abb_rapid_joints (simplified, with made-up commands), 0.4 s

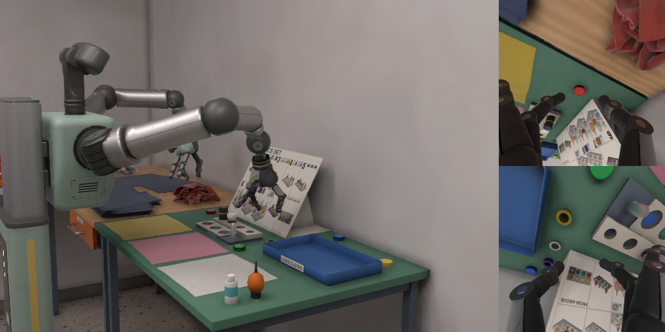R joints 117 47 -115 101 -66 10 24, 605 -242 119, 25 14 -96, -52 85 -2, 54, tips 0 -37 145, 23 99 132, 0 35 147, -23 103 129. L joints 121 50 -116 97 -73 23 -17, 573 277 146, 10 -20 -97, 91 42 1, 51, tips 0 35 145, 23 -102 129, 0 -34 147, -23 -102 129. Torso joints 623. Base. Camera -376 -1784 566, 50 85 -17, 86 -51 0
T_ROB_R: MoveAbsJ [117.2,46.8,-114.9,101.3,-66.3,9.6,23.9], v10, fine, tool0;
T_ROB_R: g_MoveTo 54.3;
T_ROB_R: Set_thumb [0.0,-36.9,144.9];
T_ROB_R: Set_index [23.0,98.9,132.4];
T_ROB_R: Set_middle [0.0,35.1,146.7];
T_ROB_R: Set_ring [-23.0,102.6,129.2];
T_ROB_L: MoveAbsJ [121.0,50.0,-115.7,96.9,-73.3,23.0,-17.5], v10, fine, tool0;
T_ROB_L: g_MoveTo 51.4;
T_ROB_L: Set_thumb [0.0,35.4,144.8];
T_ROB_L: Set_index [23.0,-102.4,129.4];
T_ROB_L: Set_middle [0.0,-33.6,146.6];
T_ROB_L: Set_ring [-23.0,-102.4,129.3];
Set_torso [622.6];
Set_base [0.0,0.0,0.0];

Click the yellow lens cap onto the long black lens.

T_ROB_R: MoveAbsJ [116.9,51.8,-117.9,95.7,-63.8,5.5,24.6], v300, fine, tool0;
T_ROB_R: g_MoveTo 54.6;
T_ROB_R: Set_thumb [0.0,-36.7,145.0];
T_ROB_R: Set_index [23.0,102.3,129.2];
T_ROB_R: Set_middle [0.0,34.8,146.8];
T_ROB_R: Set_ring [-23.0,102.6,129.3];
T_ROB_L: g_MoveTo 52.4;
T_ROB_L: Set_thumb [0.0,36.4,144.8];
T_ROB_L: Set_index [23.0,-102.0,129.4];
T_ROB_L: Set_middle [0.0,-33.4,146.6];
Set_base [0.1,-0.1,0.0];
